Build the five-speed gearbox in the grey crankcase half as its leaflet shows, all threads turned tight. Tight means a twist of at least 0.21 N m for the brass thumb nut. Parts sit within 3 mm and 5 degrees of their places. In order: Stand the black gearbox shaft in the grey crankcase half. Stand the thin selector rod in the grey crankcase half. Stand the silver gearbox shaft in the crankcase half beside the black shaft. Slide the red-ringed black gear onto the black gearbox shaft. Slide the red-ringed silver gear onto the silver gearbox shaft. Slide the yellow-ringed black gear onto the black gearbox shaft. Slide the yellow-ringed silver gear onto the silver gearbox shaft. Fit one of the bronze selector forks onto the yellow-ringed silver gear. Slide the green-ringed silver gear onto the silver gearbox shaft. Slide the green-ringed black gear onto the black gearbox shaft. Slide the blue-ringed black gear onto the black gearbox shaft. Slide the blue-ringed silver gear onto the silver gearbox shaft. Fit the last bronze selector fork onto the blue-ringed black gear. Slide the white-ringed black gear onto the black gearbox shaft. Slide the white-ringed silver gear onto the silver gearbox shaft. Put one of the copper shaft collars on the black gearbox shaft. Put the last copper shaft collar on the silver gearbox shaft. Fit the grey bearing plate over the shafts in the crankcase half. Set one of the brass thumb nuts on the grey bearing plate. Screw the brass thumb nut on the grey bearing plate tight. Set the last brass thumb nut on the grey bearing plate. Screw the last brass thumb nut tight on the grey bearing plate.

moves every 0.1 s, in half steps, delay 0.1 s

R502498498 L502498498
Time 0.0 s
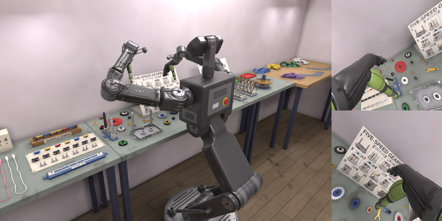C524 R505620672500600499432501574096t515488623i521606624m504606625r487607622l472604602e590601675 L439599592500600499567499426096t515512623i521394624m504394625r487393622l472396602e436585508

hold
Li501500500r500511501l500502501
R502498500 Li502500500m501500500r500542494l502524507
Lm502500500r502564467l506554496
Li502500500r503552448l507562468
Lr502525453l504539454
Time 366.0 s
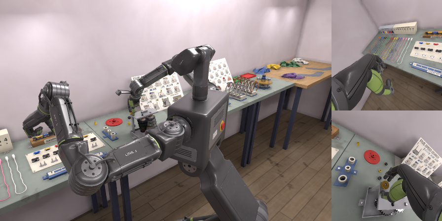C524 R447649579500600500456500590037t515521624i524573625m506573625r490540566l478539560e520575592 L385607441500599517600500499023t517480607i516427608m506456574r490460566l478461560e447599377

R504498502500392500500
R504500504500404500500
R502500502500416500500e551520522
R502500502498422500500
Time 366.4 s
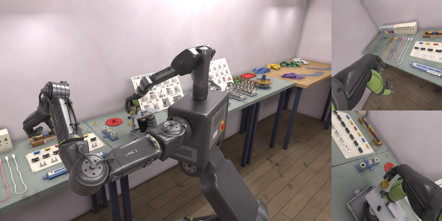C524 R447649579501600500406501535037t515521624i524573625m506573625r490540566l478539560e537580601 L386607441500599517600500499023t517480607i516427608m506456574r490460566l478461560e447599377

R502498502498426500500
R500498502500430502500
R500498504502430502500e505550514
R502498504500428502500e493564512
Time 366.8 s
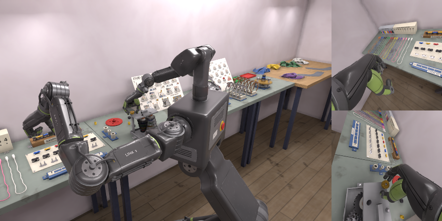C524 R447649579500600500402500482037t515521624i524573625m506573625r490540566l478539560e543585604 L385607441500599517600500499023t517480607i516427608m506456574r490460566l478461560e447599377

R504498502500426500500e478570507
R504498500500432500500t500504500i500495500m501496500e472564501
R502500498500460500500
Rt500504500i500495500
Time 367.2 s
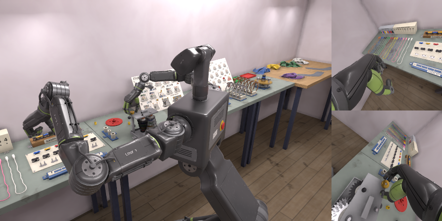C524 R447649580500600499422500437033t515523624i524571625m506571625r490540566l478539560e539598605 L385607441500599517600500499023t517480607i516427608m506456574r490460566l478461560e447599377

Rt500504500i500495500m500496500
Ri500495500m500496500
Rt500503500i500495500
Rt500504500i500500499m500496500
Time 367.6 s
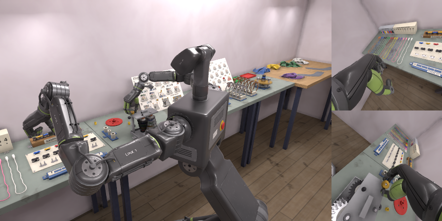C524 R447649579500600500423500436024t515527624i524566626m507567625r490540566l478539560e538600605 L385607441500599517600500499023t517480607i516427608m506456574r490460566l478461560e447599377

R504498502m500501500
Rt501505499i499495499m500498500
Rt501511497i498490498m499495498r500500497l501500498
Rt501513496i498489498m499492497
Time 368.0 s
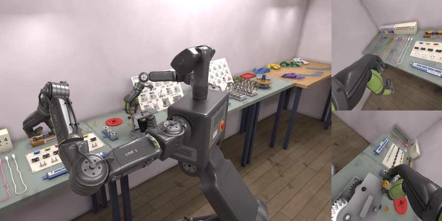C524 R447649579500600500423500436022t515529624i524566625m507567625r490540566l478539560e539599605 L385607441500599517600500499023t517480607i516427608m506456574r490460566l478461560e447599377

Rr500500497l501501497
R502498502500508502500t501514495i499489497m500492497r500500497l501500497
R502498502500538500500r500500497e522480503
R504498504500564500500t502515495r500500497l500500498
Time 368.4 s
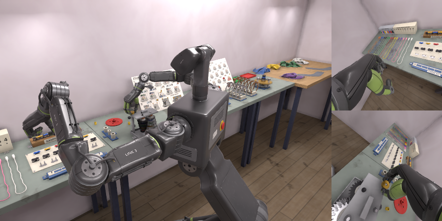C524 R446649579500600500420500441020t515529624i524564626m506565625r490540562l479539556e539599605 L385607441500599517600500499023t517480607i516427608m506456574r490460566l478461560e447599377

R504498502500576500500t502518495i498489497m500492497r500500497l500500498
R504498502500576500500t502518494i497488496l500500498
R504498502500576500500r500501497l500501498e500460494
R504500502500578500500t503518494l500501498
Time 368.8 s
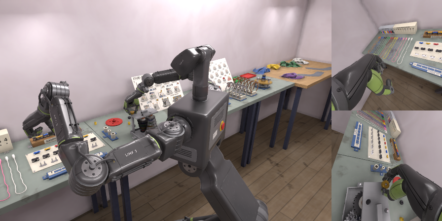C524 R447649579500600500401500484020t514530624i525564626m507565625r491540559l479539554e544593605 L385607440500599517600500499023t517480607i516427608m506456574r490460566l478461560e447599377

R504498502500582500500e471468487
R504498502502586500500
R502498502502594500500r499501499l500501499
R502498502500606500500e416482466
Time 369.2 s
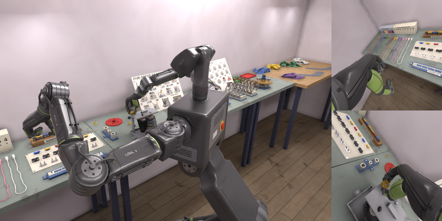C524 R447649579500600500409500542020t515530624i524565625m507565625r491541557l479540552e538586603 L385608440500599517600500499023t517480607i516427608m506456574r490460566l478461560e447599377

R502498502500612500500
R504498502500614500500m499492497r500502499e408486450
R504498502500614500500
R504496502500612500500e417500444
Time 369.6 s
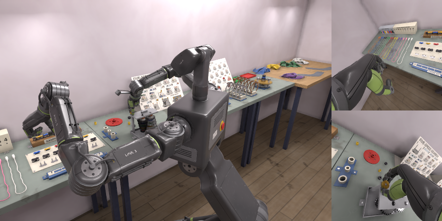C524 R446649579500600500477500597020t515529624i524564625m506564624r490542556l478541551e520583595 L385607441500599517600500499023t517480607i516427608m506456574r490460566l478461560e447599377

R504498502500612500500e425490437
R504498502500612500500e435482433
R504496500500612500500e443492436
R504496500500610500500
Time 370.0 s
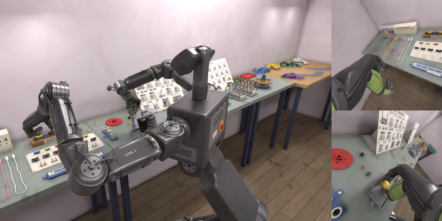C524 R446649579500600500548500588020t515529624i524564625m506564624r490543556l478541551e504581582 L385608441500599517600500499023t517480607i516427608m506456574r490460566l478461560e447599377

R504496500500578500500
R504496500500534500500
hold
hold
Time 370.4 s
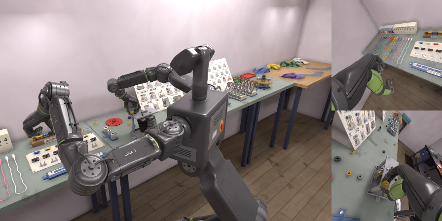C524 R446649579501600500588499548020t515529624i524564625m506564624r490543556l478541551e497585576 L385607441500599517600500499023t517480607i516427608m506456574r490460566l478461560e447599377

Rt501520494i499489497
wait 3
Rt501513496i498493498m500495498
Rt500503500i500498500m500499500
Rt500498500i500502500m500502500
Rt500497500i500504500m500504500
Rt500494500i500508500m500507500r500499501l500500501
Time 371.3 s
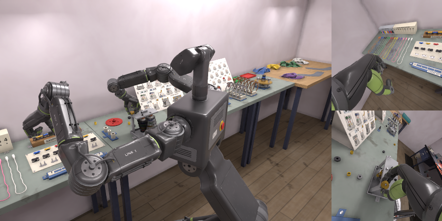C524 R446649579501600500588499548023t515527624i525565626m506565625r490543556l478541551e497585576 L385607441500599517600500499023t517480607i516427608m506456574r490460566l478461560e447599377

Rt500493500i499508500r500498504l500500503
Rt500495500i499505500l500499503
Rt500498500m500502500r500498506l501498506
R502498502500486502500r500500504l500499503
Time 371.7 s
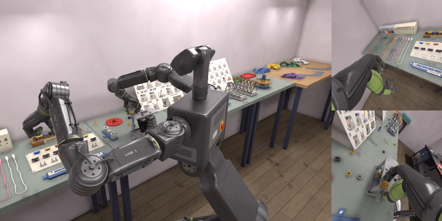C524 R446649579501600500587499549037t515520624i524573626m506572625r490541559l478541554e497585576 L385607441500599517600500499023t517480607i516427608m506456574r490460566l478461560e447599377

R502498502500444502500r500500503l500500503e519474511
R504498502500406500500r500500502l500500502
R506498502500392500500r500500502
R504498500500388500500r500500502e556464540
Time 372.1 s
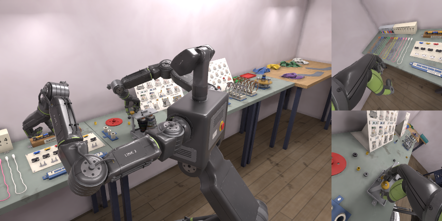C524 R446649579500600500555500583037t515520624i524573626m506573625r490541564l478540558e501580578 L385608440500599517600500499023t517480607i516427608m506456574r490460566l478461560e447599377

R504498502500388500500r500500502l501500501
R504498502500390500500
R504500502500390500500e578494551
R504498500500388500500
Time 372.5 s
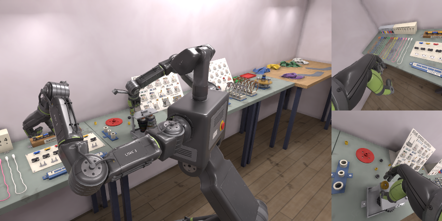C524 R446649579500600500476500597037t515520624i524573626m506573625r490541566l479540559e516575589 L385607441500598517600500499023t517480607i516427608m506456574r490460566l478461560e447599377

R504498500502388500500e588512548
R504498502500392500500
R502498502500404500500
R502500502500414500500e551522524
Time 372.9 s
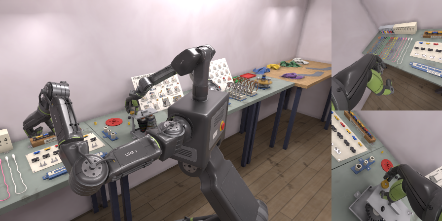C524 R447649579501600500413501549037t515520624i524573626m506573625r490541566l479540559e534577599 L385607441500599517600500499023t517480607i516427608m506456574r490460566l478461560e447599377

R502500502500420500500
R502498504498426502500
R502498504498432502500
R500498502500432500500e503554514
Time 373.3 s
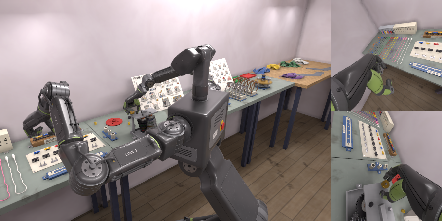C524 R447649579500600500400500494037t515520624i524573626m506573625r490541566l479540559e542582603 L385607441500599517600500499023t517480607i516427608m506456574r490460566l478461560e447599377

R502498502502426500500e493576514
R502500502502420500500e480584509
R502498502500434502500t500505500i500494499m500496500
R502498498500464502500e480528497
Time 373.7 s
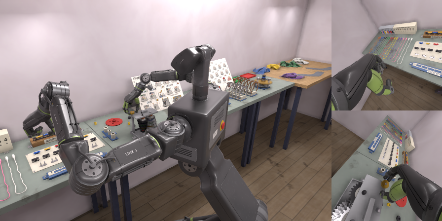C524 R447649580500600500417500444037t515520624i524573626m506573625r490541566l479540559e541596605 L385607441500599517600500499023t517480607i516427608m506456574r490460566l478461560e447599377

Rt500505500i500494500m500496500
R504496498500498500500t500504500i500496500m500496500
Rt500504500i500496500m500496500
R502500502t500504500i500495500m500496500
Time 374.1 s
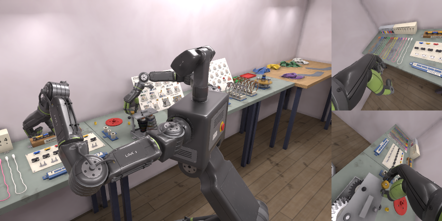C524 R447649579500600500424500436025t515526624i524566625m506567625r490541566l479540559e539600605 L386607440500598517600500499023t517480607i516427608m506456574r490460566l478461560e447600377

Rt500504500i500501500m500501500
Rt500503499i500498499m500499499
Rt501511497i499494498m500495498r500500498l500500498
Rt502518494i498489497m500490497r500500497
Rt502519494i498489497m500490497l500500497
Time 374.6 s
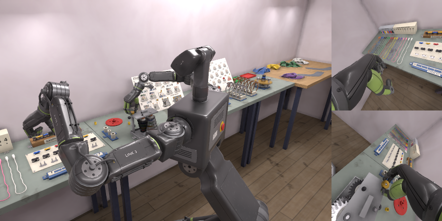C524 R447649579500600500423500436021t515529624i524566625m506566625r490541565l479540558e538600605 L385607441500599517600500499023t517480607i516427608m506456574r490460566l478461560e447600377

Rt501519494i498489497m500490497r500500497
R502498502500516500500r500500497l501501498
R502498502500546500500l501501498e520476503
R504498502500568500500r500500497l501501498
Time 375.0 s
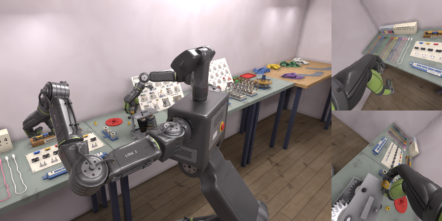C524 R447649579500600500418500443020t515529624i524565625m506565625r490541561l479540555e539600605 L385607441500599517600500499023t517480607i516427608m506456574r490460566l478461560e447600377

R504500502500576500500
R502500502500576500500r500501497l500500498
R504500502500576500500e496464494
R504500502500578500500t502519494r499501498l500500498
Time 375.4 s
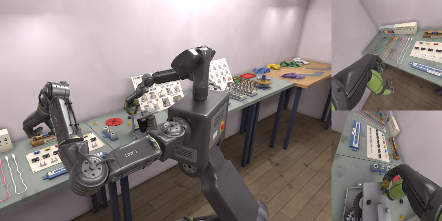C524 R447649579500600500400500494020t515530624i524565625m506565625r491541558l479541553e543593605 L385607440500599517600500499023t517480607i516427608m506456574r490460566l478461560e447600377

R502500502500582500500
R502500502500588500500e451478482
R502498502500598500500i498489497r500501499l500501499
R502498502500608500500
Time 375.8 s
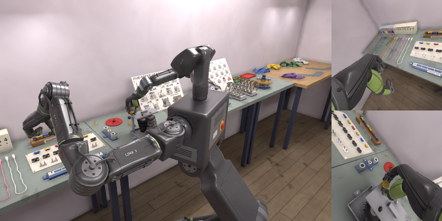C524 R447649579500600500415500553020t516530624i524565625m506565625r490542557l479541552e537587603 L385608440500599517600500499023t517480607i516427608m506456574r490460566l478461560e447599377

R502498502500612502500e408484456
R504498502500612502500
R504498502500612500500e414500448
R504498502500614500500e417498442
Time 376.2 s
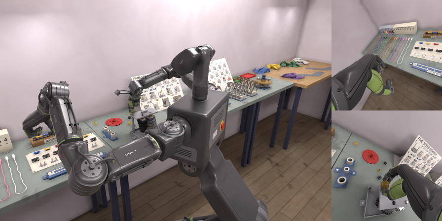C524 R446649579499600500481500598020t515529624i524564625m506565625r490542556l478542551e519584595 L385608441500599517600500499023t517480607i516427608m506456574r490460566l478461560e447599377

R504498502500612500500e425482433
R504498502500612500500e435476429
R504496502500612500500e441500439
R504496502498606500500
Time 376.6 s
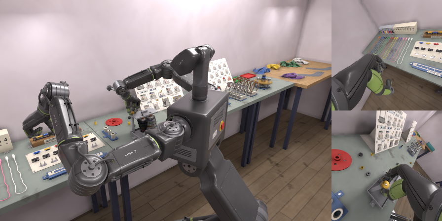C524 R446649579500600500560500580020t515529624i524564625m506564625r490542556l478542551e503581581 L385608440500599517600500499023t517480607i516427608m506456574r490460566l478461560e447599377

R504496502498568500500
R504496500500526502500
hold
R504496500500500500500
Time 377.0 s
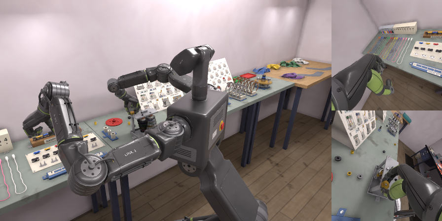C524 R446649579500600500587500549020t515529624i524564625m506564625r490542556l478542551e498585576 L385607441500599517600500499023t517480607i516427608m506456574r490460566l478461560e447599377

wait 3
Rt501517495i499492498m500493497
Rt500506498i500497499m500497499
Rt500499500i500501500m500501500
Rt500497500i499503500m500503500
Rt500496500i499505500m500505500
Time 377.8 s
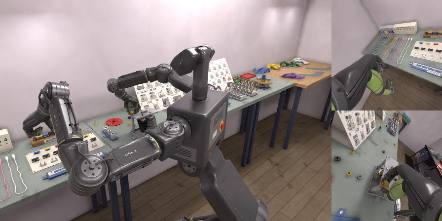C524 R446649579501600500588499548022t515528624i525565625m506565625r490542556l478542551e497586576 L385607441500599517600500499023t517480607i516427608m506456574r490460566l478461560e447599377

Rt500493500i499508500m500508500r500498503l500500502
Rm500505500r500498506l500499503
Rt500497500i500504500m500503500r500500505l501498506
R504500502500494502500r500500503
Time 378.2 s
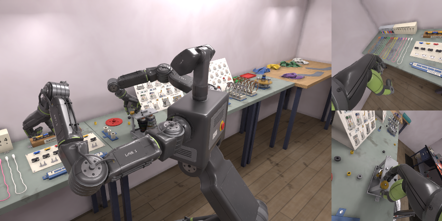C524 R446649579500600500587500549036t515521624i523572626m506572625r490541559l478541553e497585576 L385607441500599517600500499023t517480607i516427608m506456574r490460566l478461560e447599377

R504500502500458502500r500500502l500500503
R504498502500416500500r500500502l500500502e531464521
R504498500500392500500r500500502l500500502
R504498500502388500500r500500502l501499502
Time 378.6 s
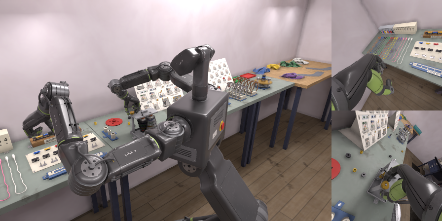C524 R446649579500600500568500573037t515521624i523573626m506573625r490541563l478540557e501582579 L385608441500599517600500499023t517480607i516427608m506456574r490460566l478461560e447599377

R504498502502388500500i500499500r500500502l500499501e562472543
R504498502500388500500
R504498500500386498500r500500501e580488551
R504500500500386500500
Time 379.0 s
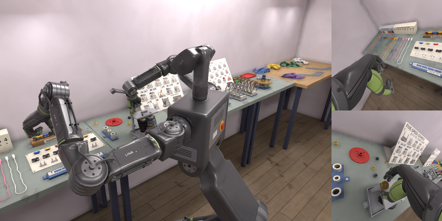C524 R446649579500600500491500600037t515521624i523573625m506573625r490541565l478539559e514576588 L385607441500598517600500499023t517480607i516427608m506456574r490460566l478461560e447599377

R504500502500388500500e590512552
R504498502500390500500
R502498502500400500500
R502500502500414500500e553522524
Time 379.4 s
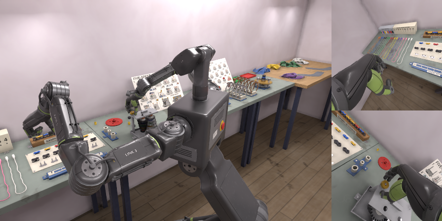C524 R447649579501600500420500559037t515521624i523572625m506573625r490541566l478539559e533578599 L385607441500598517600500499023t517480607i516427608m506456574r490460566l478461560e447599377

R502498502500422500500
R502498502498428502500
R502498502498430502500
R502498504500430500500e503554514
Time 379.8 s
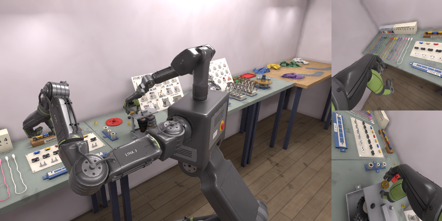C524 R447649579500600500400500504037t515521624i523572625m506573625r490541566l478539559e542582603 L385607441500599517600500499023t517480607i516427608m506456574r490460566l478461560e447599377

R502498502502426500500e493576514
R502500502502422500500e480586509
R502500502500422500500t500505500i500495500m500495500e464578500
R504500500500448500500
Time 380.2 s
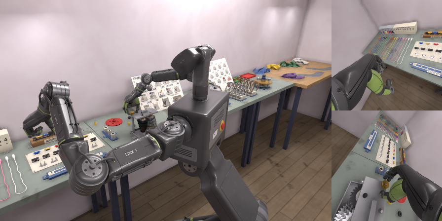C524 R447649580500600500412500452037t515521624i523572625m506573625r490541566l478539559e541597605 L385607441500599517600500499023t517480607i516427608m506456574r490460566l478461560e447599377

R502496498500480502500t500505500i500495500m500495500
Rt500504500i500494500m500495500
Rt500504500i500494500m500495500
Rt500504500i500499500m500495500
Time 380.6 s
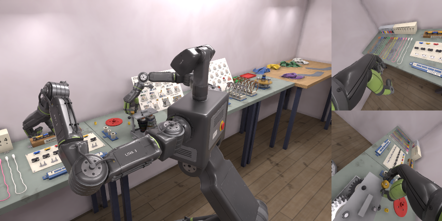C524 R447649579500600500426500433026t515526624i524567626m506567625r490541566l478539559e538602605 L385607441500599517600500499023t517480607i516427608m506456574r490460566l478461560e447599377

Rt500504500m500501500
Rt500506498i499494498m500496498
Rt501514496i499489497m499492497r500500497l501501498
Rt502520493i498486496m499488495
Rr500500497l501501497
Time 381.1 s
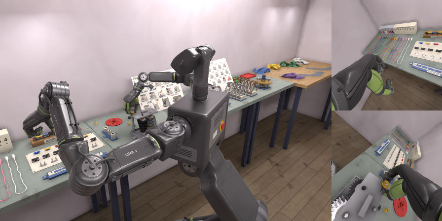C524 R446649579500600500426500433021t515529624i524565626m506566625r490541565l478539559e538602605 L385607441500599517600500499023t517480607i516427608m506456574r490460566l478461560e447599377

R504498502r500500497
R504498502500504500500m500490496l500500498
R504498502500530500500r500500497l500500498
R504498502500560500500
